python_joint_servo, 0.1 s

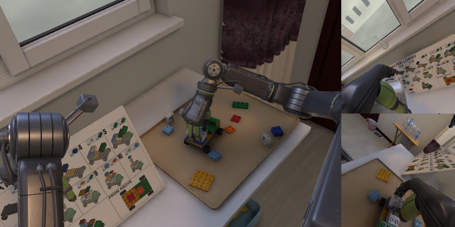R joints 38 39 -23 91 82 -94 -57, 470 -226 84, -1 0 -100, 10 100 0, 25, tips 14 25 124, 24 65 126, 7 66 125, -10 43 56, -22 42 51. L joints 95 48 -59 97 70 -98 42, 533 249 366, 0 0 -100, -100 0 0, 96, tips 15 12 123, 21 -106 124, 4 -106 125, -13 -107 122, -28 -104 102. Torso joints 372. Base. Camera 116 385 835, 45 -59 -67, -84 -53 -9
right.servo_j([0.662, 0.675, -0.407, 1.581, 1.426, -1.638, -0.990])
right.gripper.move(0.025)
right.move_thumb(0.014, 0.025, 0.124)
right.move_index(0.024, 0.065, 0.126)
right.move_middle(0.007, 0.066, 0.125)
right.move_ring(-0.010, 0.043, 0.056)
right.move_little(-0.022, 0.042, 0.051)
left.servo_j([1.653, 0.843, -1.037, 1.699, 1.220, -1.703, 0.734])
left.gripper.move(0.096)
left.move_thumb(0.015, 0.012, 0.123)
left.move_index(0.021, -0.106, 0.124)
left.move_middle(0.004, -0.106, 0.125)
left.move_ring(-0.013, -0.107, 0.122)
left.move_little(-0.028, -0.104, 0.102)
torso.move(0.372)
base.move(0.000, 0.000, 0.000)

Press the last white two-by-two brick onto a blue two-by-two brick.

right.servo_j([0.658, 0.670, -0.421, 1.572, 1.406, -1.629, -0.994])
right.gripper.move(0.011)
right.move_thumb(0.019, 0.061, 0.109)
right.move_index(0.021, 0.044, 0.118)
right.move_middle(0.005, 0.048, 0.117)
right.move_ring(-0.010, 0.044, 0.055)
left.servo_j([1.653, 0.841, -1.038, 1.696, 1.219, -1.703, 0.733])
